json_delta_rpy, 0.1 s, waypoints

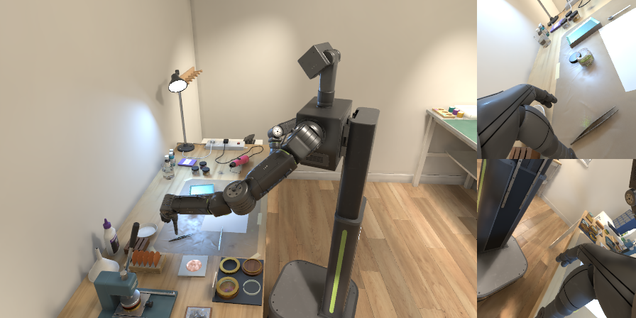R 306 -168 886, 0 0 -100, -40 91 0, 81, tips 13 -11 103, 20 89 104, 5 90 105, -8 33 56, -18 33 50. L 559 420 844, 0 0 -100, -78 62 0, 81, tips 13 11 103, 20 -89 104, 5 -89 105, -9 -34 55, -18 -33 50. Base. Camera -188 1198 1693, 42 -78 -46, -89 -46 -3

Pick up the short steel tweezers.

{"right": {"position": {"x": -0.5, "y": -0.7, "z": 0.1}, "rotation": {"roll": -0.3, "pitch": -0.4, "yaw": -0.1}, "thumb": {"thumb_x": -0.2, "thumb_y": 0.3, "thumb_z": 0.1}, "middle": {"middle_x": -1.0, "middle_y": 0.0, "middle_z": 0.0}, "ring": {"ring_x": -0.6, "ring_y": 0.4, "ring_z": 0.7}, "little": {"little_x": 0.1, "little_y": 0.0, "little_z": -0.1}}, "left": {"position": {"x": -0.1, "y": -0.1, "z": -21.0}, "rotation": {"roll": -0.2, "pitch": 0.1, "yaw": 0.2}, "grip": 0.76, "thumb": {"thumb_x": 0.1, "thumb_y": -15.1, "thumb_z": 1.3}, "index": {"index_x": -0.1, "index_y": 15.7, "index_z": 1.1}, "middle": {"middle_x": 0.0, "middle_y": 13.3, "middle_z": 0.0}, "ring": {"ring_x": -0.1, "ring_y": -0.1, "ring_z": 0.0}, "little": {"little_x": 0.7, "little_y": 0.3, "little_z": 0.2}}}
